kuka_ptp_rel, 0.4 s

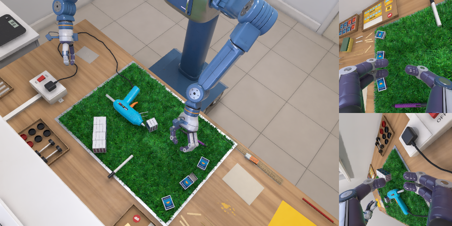R joints 128 8 89 84 -35 52, 704 -139 133, 51 57 -64, -41 -49 -77, 33, tips 0 -28 130, 12 23 131, -12 23 131. L joints 138 34 102 59 21 -22, 643 444 101, 57 26 -78, -13 -91 -39, 31, tips 0 27 129, 12 -21 131, -12 -21 131. Torso joints 653. Camera 1082 637 1141, -44 -27 -86, -66 74 10

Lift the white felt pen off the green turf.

R: PTP_REL {A1 -1.31, A2 -1.92, A3 -3.33, A4 -4.47, A5 -0.56, A6 11.00}
R: GRIP(29.3)
R: SET_thumb({thumb_x 0.0, thumb_y 1.4, thumb_z -0.3})
L: PTP_REL {A1 -0.05, A2 0.11, A3 -0.08, A4 -0.01, A5 -0.03, A6 -0.10}
L: GRIP(22.4)
L: SET_thumb({thumb_x 0.0, thumb_y -4.7, thumb_z 0.4})
L: SET_index({index_x 0.0, index_y 1.6, index_z -1.0})
L: SET_middle({middle_x 0.0, middle_y 1.6, middle_z -1.1})
